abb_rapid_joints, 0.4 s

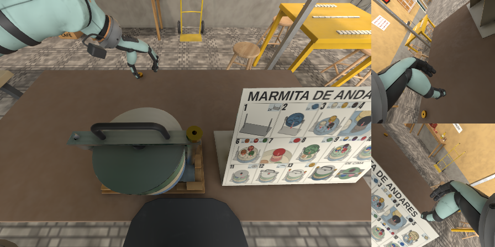R joints 79 135 -37 111 152 -85 29, 401 -413 337, 0 0 -100, 99 17 0, 42, tips 13 12 105, 17 66 105, 3 67 105. L joints 102 71 -68 104 120 -69 22, 564 126 177, -1 0 -100, -58 81 0, 46, tips 13 -10 105, 18 -68 105, 3 -69 105. Torso joints 128. Base. Head 0 43. Camera 220 -1 435, 51 0 -86, 0 -100 0
T_ROB_R: MoveAbsJ [79.1,134.6,-37.3,110.8,151.8,-84.6,29.0], vmax, fine, tool0;
T_ROB_R: g_MoveTo 42.2;
T_ROB_R: Set_thumb [12.5,11.9,104.5];
T_ROB_R: Set_index [17.3,66.2,105.5];
T_ROB_R: Set_middle [3.0,67.0,105.2];
T_ROB_L: MoveAbsJ [102.1,71.2,-67.6,103.9,119.7,-68.8,21.6], vmax, fine, tool0;
T_ROB_L: g_MoveTo 46.0;
T_ROB_L: Set_thumb [12.8,-9.9,104.8];
T_ROB_L: Set_index [17.6,-68.1,105.0];
T_ROB_L: Set_middle [3.0,-69.0,105.4];
Set_torso [128.5];
Set_base [0.0,0.0,0.0];
Set_head [0.0,43.0];

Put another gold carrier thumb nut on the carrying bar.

T_ROB_R: MoveAbsJ [79.1,134.5,-37.6,111.0,151.7,-84.3,28.9], vmax, fine, tool0;
T_ROB_R: g_MoveTo 42.4;
T_ROB_R: Set_thumb [12.6,11.1,104.5];
T_ROB_R: Set_index [17.2,66.3,105.4];
T_ROB_L: MoveAbsJ [99.9,67.1,-71.9,89.8,110.5,-64.8,25.6], vmax, fine, tool0;
T_ROB_L: g_MoveTo 46.2;
T_ROB_L: Set_thumb [12.9,-9.5,104.8];
T_ROB_L: Set_index [17.6,-68.3,105.0];
T_ROB_L: Set_middle [3.1,-69.1,105.3];
Set_torso [129.5];
Set_base [0.1,0.0,0.0];
